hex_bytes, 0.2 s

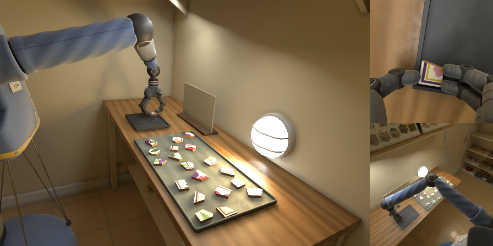R -163 494 1372, 1 100 1, -82 1 -57, 34, tips 0 -29 159, 15 27 160, -15 27 161. Base. Camera 519, 3 37 93, 100 -7 0

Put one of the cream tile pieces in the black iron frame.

8027FB7F8800800800C8C8007B881E800830813800841816800800800
